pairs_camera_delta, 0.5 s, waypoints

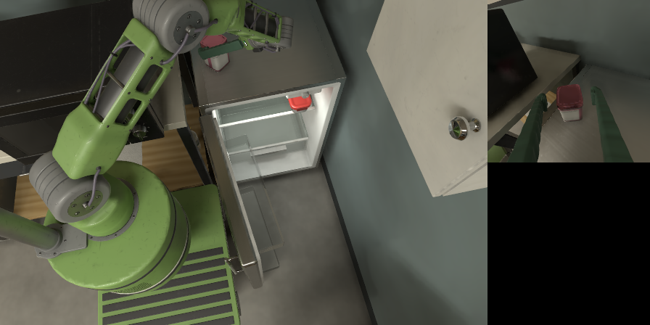R -92 -422 1174, -59 -21 78, 64 -72 28, 121. Camera 1347, -7 -42 -91

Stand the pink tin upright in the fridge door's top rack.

position x=-27 y=-10 z=+36 rotation rx=+0.1 ry=+0.4 rz=-0.2 grip=-22
